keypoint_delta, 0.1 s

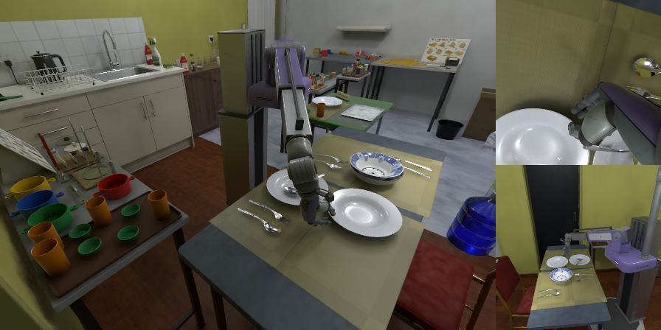R 248 572 584, 80 53 28, -50 85 -18, 16, tips 15 32 122, 24 63 123, 6 63 122, -9 31 78, -18 32 70. Base. Camera 609, -1 53 85, 100 3 0

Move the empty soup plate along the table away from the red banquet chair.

R517509506504497500499505499t500499501i500499500m500500500r500500500l500500500 B500500500
